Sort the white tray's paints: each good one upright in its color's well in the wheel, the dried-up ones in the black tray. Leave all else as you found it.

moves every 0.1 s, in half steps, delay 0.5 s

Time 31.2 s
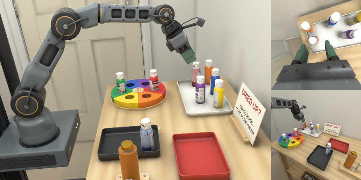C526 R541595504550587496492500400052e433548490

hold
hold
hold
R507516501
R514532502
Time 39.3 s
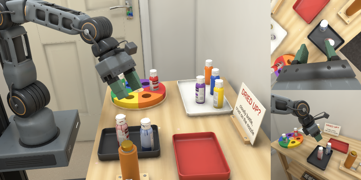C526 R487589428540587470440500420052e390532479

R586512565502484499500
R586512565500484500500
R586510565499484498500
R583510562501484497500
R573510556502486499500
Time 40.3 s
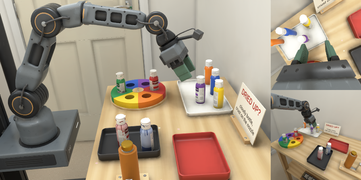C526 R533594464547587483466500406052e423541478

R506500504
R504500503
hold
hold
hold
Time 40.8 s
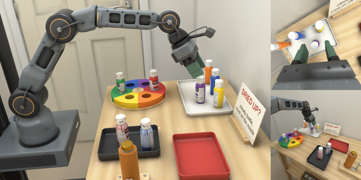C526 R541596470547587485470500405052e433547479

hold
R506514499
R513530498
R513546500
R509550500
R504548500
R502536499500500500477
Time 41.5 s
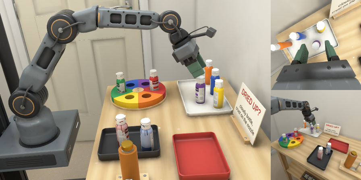C526 R542596471548587486470500405052e434548480

R500522500
R500516500
R500508500
hold
hold
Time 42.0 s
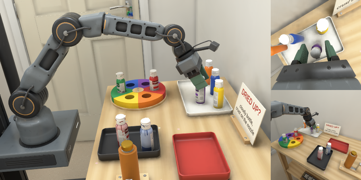C526 R545608471548587486470500405052e437550480

hold
hold
R500500500500500500497
R500500500500500500497
R500500500500500500497
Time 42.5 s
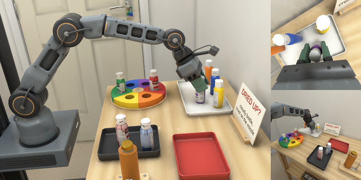C526 R545611471548587486470500405032e438551479

R500500500500500500497
R497490499500500500497
R494470501500500500497
R478448510499498498497
R459434526500494500497
R444430540500490500497
R436432548500486500497
R432436552500486500497
R430438553500486500497
R427440557498484501497
R427442557501484502497
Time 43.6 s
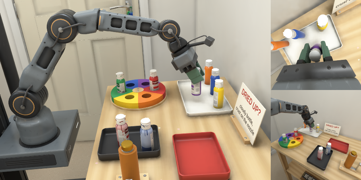C526 R540601473548587486472500404032e432546480

R426454558501486502497
R421470562501486502497
R423500561500484500500
R434540552500484500500
R452570538501486502497
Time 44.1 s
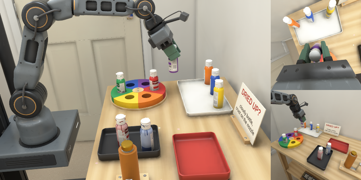C526 R522583487550586492485500401032e412537483

R472584525501488502497
R486580513500488500497
R494560505500492500497
R498540501500496500497
R500524500
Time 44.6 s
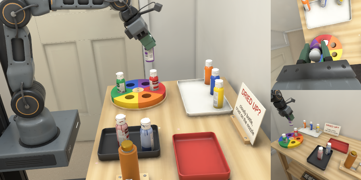C526 R502581503551586499499500400032e394533482

R500516500
R500510500
R500506500
hold
hold
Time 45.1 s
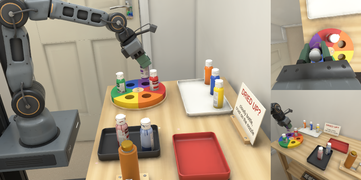C526 R498598506550586504508500400032e394533482

hold
hold
hold
R500506500
R500514500
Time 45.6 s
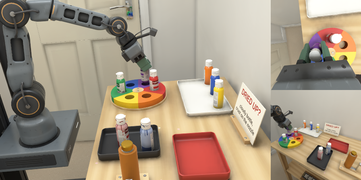C526 R497601506550586504508500400032e394533482

R500522500500500500497
R500528500500500500497
R499530498500500500497
R499528498500500500497
R500518500500500500497
R500506500500500500497
R500500500
hold
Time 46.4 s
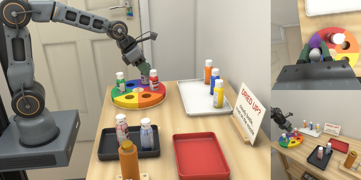C526 R497606506550586504508500400032e396533483

hold
hold
R500500500500500500513
hold
hold
hold
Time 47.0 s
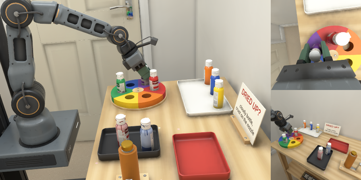C526 R497609506550587504508500400032e397533483

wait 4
R500482500
R502460499
R509436500500502500500
R524424500500504500500
R554440501500506500500
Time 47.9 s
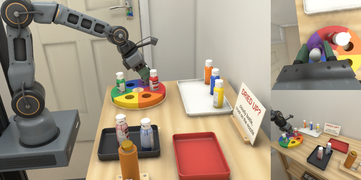C526 R497609506550587504508500400045e397533483

R581466503500506500507
R597492503500508500500
R598502502500508500500
R601506503500508500500
R603508502500508500500
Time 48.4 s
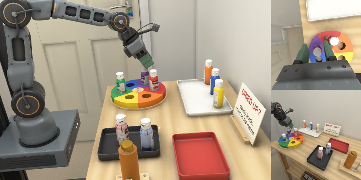C526 R501595506550586503506500400045e396533483

R600508501501506497500
R600506501501506497500
R594506502499508498500
R583506502500506500500
R561504502500504500500
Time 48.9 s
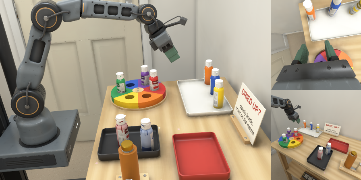C526 R527594507549587499499500400052e418539488

R540502501
R527500500
R518502500501500497500
R512500501
R507500501
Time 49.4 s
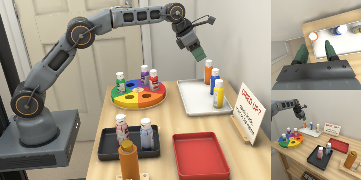C526 R552595508549587496493500400052e442557492

hold
hold
hold
hold
hold
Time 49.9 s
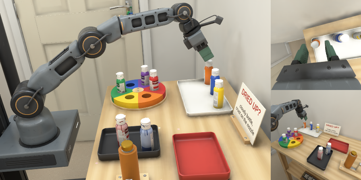C526 R557595508550587496492500400052e450566493

R507514501
R514530502
R517546503
R512550503
R507546501
R503536501500500500477
R500522500
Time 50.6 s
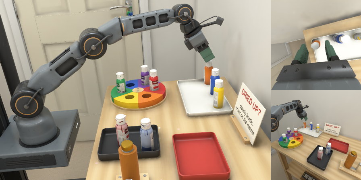C526 R558598508550587496492500400052e451568493

R500516500
hold
hold
hold
hold
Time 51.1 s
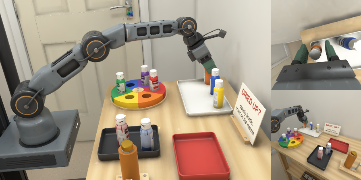C526 R561609508550587496492500400051e453570494

R500500500500500500495
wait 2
R495478498
R484456494
R459438484500504500500
R435436471
R418438462500506500500
R409450457500508500500
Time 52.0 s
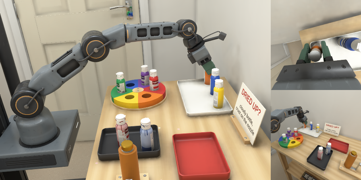C526 R561611508550587496492500400033e453570494

R406458456501506502500
R405458454499506503500
R405460454499508503500
R406460456500508500500
R405460454500506500500
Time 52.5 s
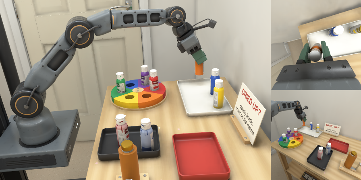C526 R548596503550586495489500401033e440553490

R405464454499506503500
R408486455499506503500
R413514457500508500500
R436554468500508500500
R462582481499506503500
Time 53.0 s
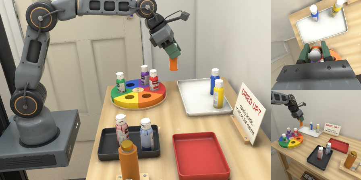C526 R522585491550586492483500401033e413537484

R484578490499504503500
R494556496
R497536499500502500500
R500524500
R500514500
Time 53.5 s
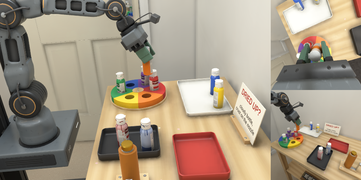C526 R499586480549586489477500403033e391532481

R500508500
R500502500
hold
hold
hold
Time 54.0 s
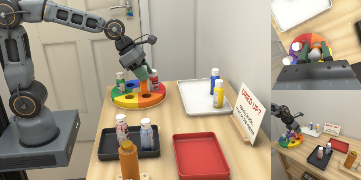C526 R497600478548587487474500403033e391533481

R500500500
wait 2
R503506501
R504514500
R504524500
R500528500
R500530500
R500528500
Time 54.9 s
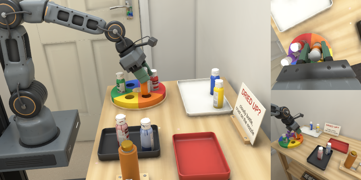C526 R497601478548587487475500403033e392533481

R500518500
hold
hold
hold
R500502500500500500512
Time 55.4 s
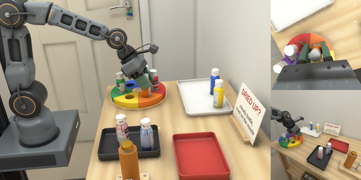C526 R497608479548587487475500403033e394533481

hold
hold
hold
hold
hold
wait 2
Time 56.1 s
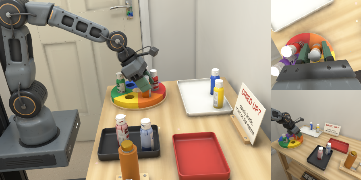C526 R497610479549586487475500403041e395533481

R500480500
R505458497
R529442491501502502500
R556438482502504504507
R580454473502504504500
R594476469501504502500
R602492467499506503500
R600496468500506504500
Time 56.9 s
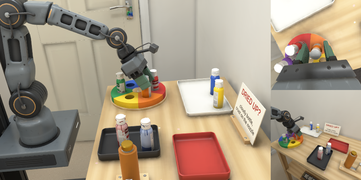C526 R498605478549586487475500403045e394533481

R602496467502506504500
R602498467501506502500
R596498470501504502500
R588496471501504502500
R568498476
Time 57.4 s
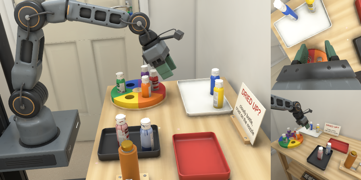C526 R519595471545588486470500404052e413537480

R549498486
R531496492499502498500
R521500492
R512500497
R505500497
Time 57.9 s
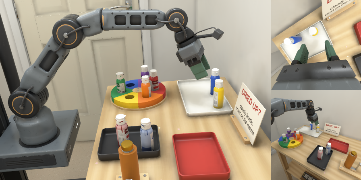C526 R546594463541590485466500406052e441554477

R504500498
R502500499
hold
hold
hold
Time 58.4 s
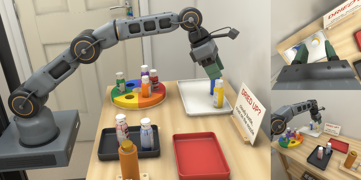C526 R554594460541590484464500407052e451565475

hold
R508514498
R515530499
R517546499
R513550500
R506546499
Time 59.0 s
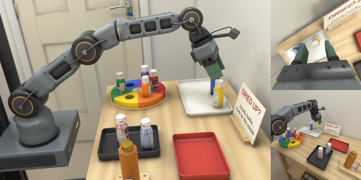C526 R554594460541590484464500407052e451566475

R503538501500500500477
R500524500
R500516500
hold
hold
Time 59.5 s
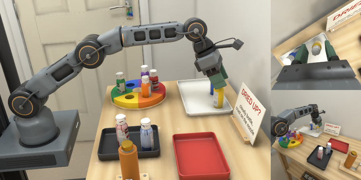C526 R558604460541590484464500407052e453569475

R500500500
hold
R500500500500500500495
hold
hold
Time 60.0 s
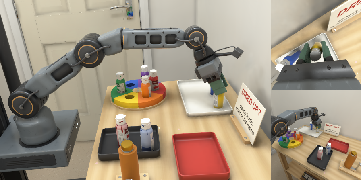C526 R558609460541590484465500407033e453568475

R494480501
R484456503
R458438509
R432434515
R412434520
R407442524
R406448525501500502500
R403448524
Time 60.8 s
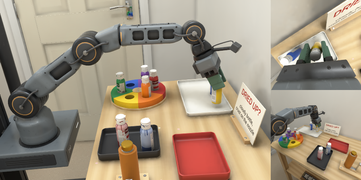C526 R555603460541590484465500407033e451566475

R402452522
R403452524
R401454525
R401458525
R397470525
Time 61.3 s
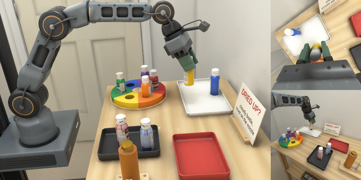C526 R531587466542590484465500407033e428544478

R397486525
R403520524
R417554522
R443580516
R465590510
